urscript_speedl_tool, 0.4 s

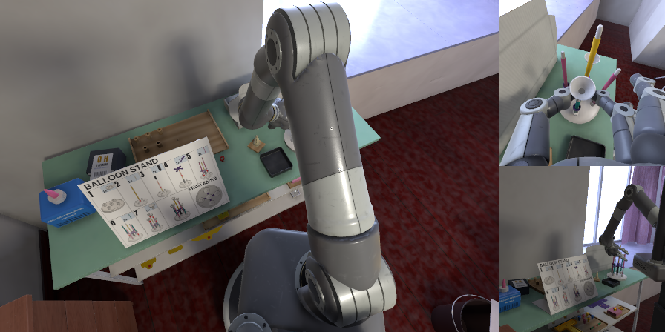R 196 722 639, 67 56 49, 63 -7 -78, 10, tips 0 -19 175, 30 94 177, 0 14 177, -30 94 177. Camera 937, 0 87 49, 100 0 0

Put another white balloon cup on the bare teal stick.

speedl(in_tool([-0.013, -0.006, 0.009, 0.01, -0.14, 0.01]), a=5)
rq_move(255)
set_thumb([0.000, 0.000, 0.000])
set_index([0.000, 0.000, 0.000])
set_middle([0.000, 0.000, 0.000])
set_ring([0.000, 0.000, 0.000])
